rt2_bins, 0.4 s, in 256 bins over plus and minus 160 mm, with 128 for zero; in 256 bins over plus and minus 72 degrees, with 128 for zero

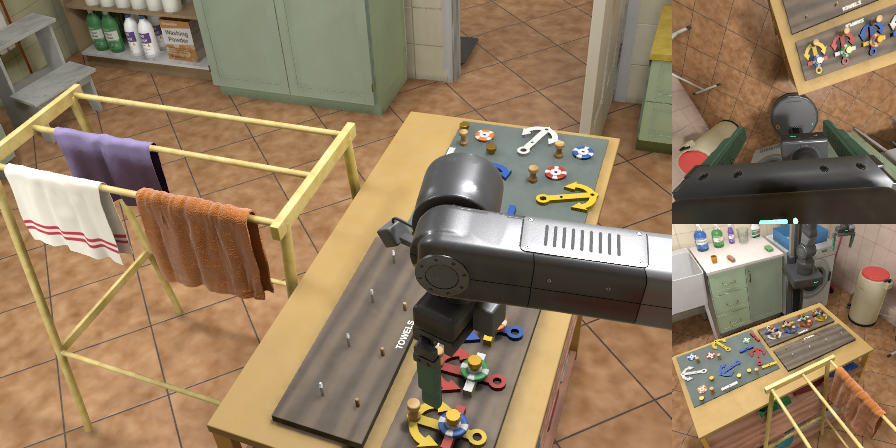R 430 83 449, 0 0 -100, 0 -100 0, 110. Base. Camera 146 549 1109, 53 -56 -64, -78 -61 -12

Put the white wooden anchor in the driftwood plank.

0 128 128 128 128 128 128 0 123 112 131
